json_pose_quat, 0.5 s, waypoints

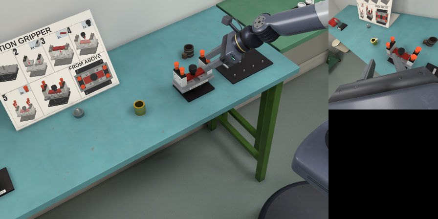R 508 206 196, 59 50 -63, 64 -76 0, 50. Base. Camera -203 880 1030, 57 -38 -73, -63 -77 -9
{"arm": {"position": [0.508, 0.206, 0.196], "rotation": [0.149, -0.849, -0.309, -0.402], "gripper": 0.050}, "base": [0.000, 0.000, 0.000]}

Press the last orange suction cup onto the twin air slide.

{"done": true}
